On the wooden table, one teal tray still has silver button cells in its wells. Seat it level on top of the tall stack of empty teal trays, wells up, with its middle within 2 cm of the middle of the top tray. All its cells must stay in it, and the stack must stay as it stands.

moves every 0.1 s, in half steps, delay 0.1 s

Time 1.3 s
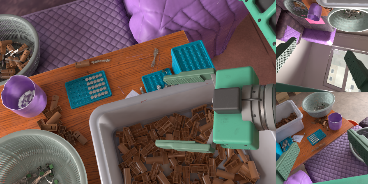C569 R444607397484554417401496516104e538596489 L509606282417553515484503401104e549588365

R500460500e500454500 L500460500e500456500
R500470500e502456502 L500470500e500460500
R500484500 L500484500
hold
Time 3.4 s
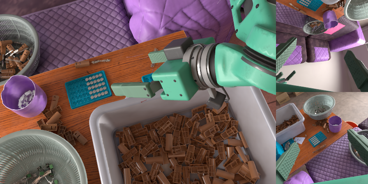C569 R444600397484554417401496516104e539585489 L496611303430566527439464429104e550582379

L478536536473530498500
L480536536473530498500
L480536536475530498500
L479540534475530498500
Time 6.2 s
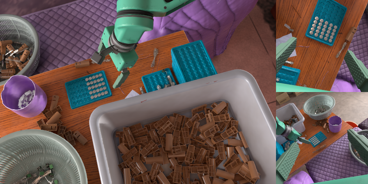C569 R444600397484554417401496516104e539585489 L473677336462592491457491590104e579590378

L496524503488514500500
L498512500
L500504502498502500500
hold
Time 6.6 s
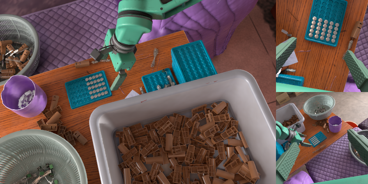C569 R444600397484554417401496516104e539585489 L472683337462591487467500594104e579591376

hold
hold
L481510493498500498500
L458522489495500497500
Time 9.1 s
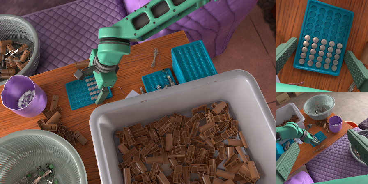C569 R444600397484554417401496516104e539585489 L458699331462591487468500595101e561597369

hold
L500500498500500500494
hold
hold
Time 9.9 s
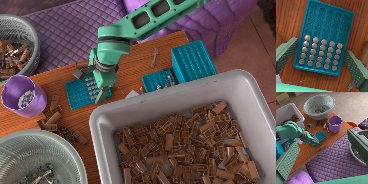C569 R444600397484554417401496516104e539585489 L458696331461591487468500595100e561597369

L509424507500484500500
L518418511500474500500
L529424515500466500500
L542430517500462500500
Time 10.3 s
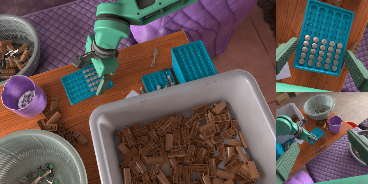C569 R444600397484554417401496516104e538585489 L461681333464591482454500589100e569595371

L550440520500460500500
L557450523500460500500
L561458524500460498500
L567466525500462498500
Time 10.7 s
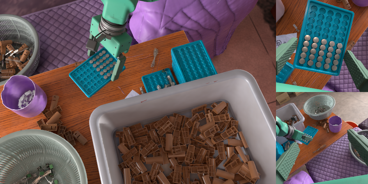C569 R444600397484554417401496516104e538585489 L471669337470591472432500573100e580590370

L569472525500462500500
L571478524500460500500
L571482524500460500500
L571486522500462500500
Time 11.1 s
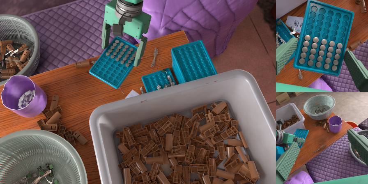C569 R445600397484554417401496516104e538585489 L485663342479591465414500551100e590585365

L573490522500462500500
L576492519500460500500
L574496518502460498500
L574498518502460498500
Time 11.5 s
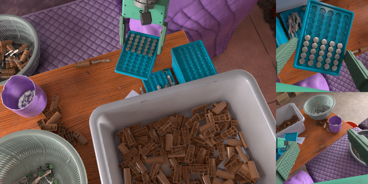C569 R444600397484554417401496516104e538585489 L501661347489591460403500526100e597579357

L574500516500460500500
L577504513500460500500
L577506511500460500500
L574510508502462498500
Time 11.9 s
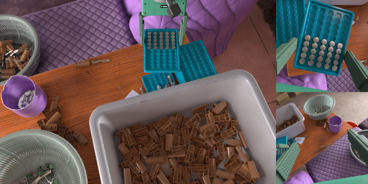C569 R445600397484554417401496516104e538585489 L516661350500591459400499499100e600574348

L572514504502464498500
L569518500502470500500
L562520497500476500500
L545520492500486500500
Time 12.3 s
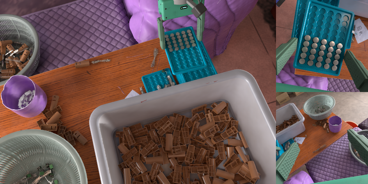C569 R444600397484554417401496516104e538585489 L530664351510591461403500476100e603569341

L529520491500494500500
L513512494500498500500
hold
L500500500
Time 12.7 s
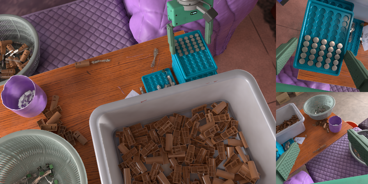C569 R445600397484554417401496516104e538585489 L535667349512591461404500471100e605567339

Le508516499
Le506516499
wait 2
L500500498
L501500494
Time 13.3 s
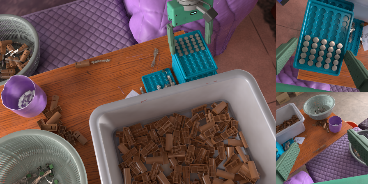C569 R444600397484554417401496516104e539585489 L535667349512591461404500471100e605567339

L502500489
L504500487
L502500487
L502502487
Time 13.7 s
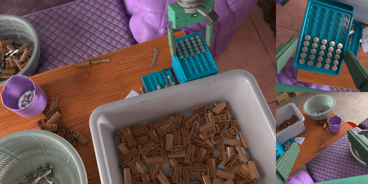C569 R444600397484554417401496516104e539585489 L536667347512591461404500471100e608567343

L504502489
L504502489
L504502487
L502502487
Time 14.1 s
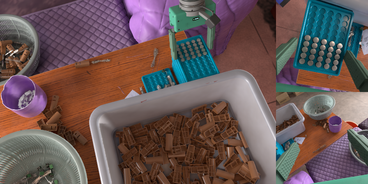C569 R444600397484554417401496516104e539585489 L537668345512591461404500471100e610566348

L502502489
L503504491
L501506496
L500508498
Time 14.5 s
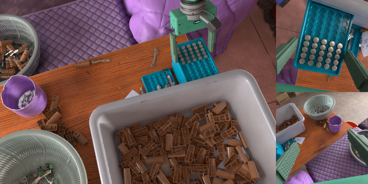C569 R444600397484554417401496516104e539585489 L537669343512591461404500471100e612566354

L500508498
L502506500
L500500500
hold
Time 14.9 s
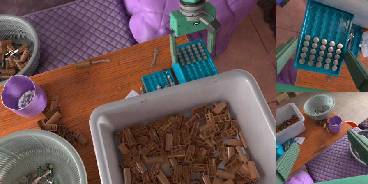C569 R444600397484554417401496516104e539585489 L537669343511591461404500471100e612566355

hold
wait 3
L502500500500500498510
hold
hold
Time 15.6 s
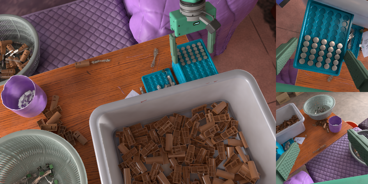C569 R444600397484554417401496516104e539585489 L537669343512591461404500471100e612566355

hold
hold
hold
hold
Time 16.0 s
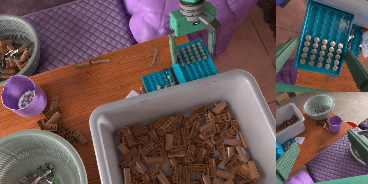C569 R444600397484554417401496516104e539585489 L537669343512591461404500471104e612566355

L500492502
L499480504
L493464505
L485452507
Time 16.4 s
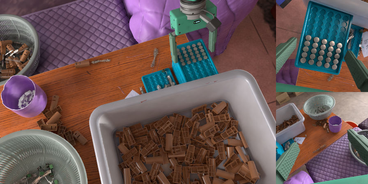C569 R444600397484554417401496516104e539585489 L537667343512591461404500471104e612566354

Re500498500 L469444507e498512500
L453444508
L440452506
L440462502
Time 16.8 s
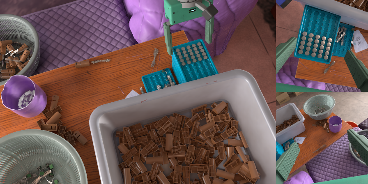C569 R445600397484554417401496516104e539585489 L531657344512591461404500471104e612567353

L447476499
L462486500
L480494499500500500500
hold
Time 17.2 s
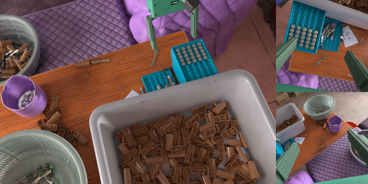C569 R444600397484554417401496516104e539585489 L521651345512591461404501471104e605574357

hold
hold
hold
hold
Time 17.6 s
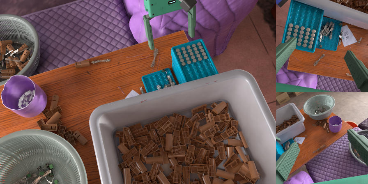C569 R444600397484554417401496516104e539585489 L520651345512591461404500471104e604575357

hold
hold
hold
hold
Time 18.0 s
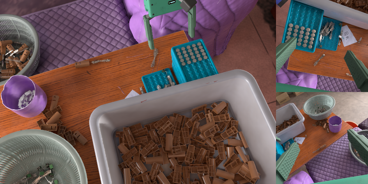C569 R444600397484554417401496516104e539585489 L520651345512591461404500471104e604575357

hold
hold
hold
hold
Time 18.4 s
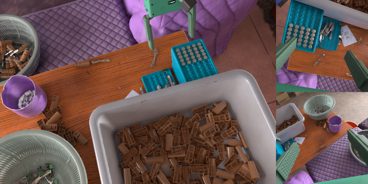C569 R444600397484554417401496516104e539585489 L520651345512591461404500471104e604575357

done
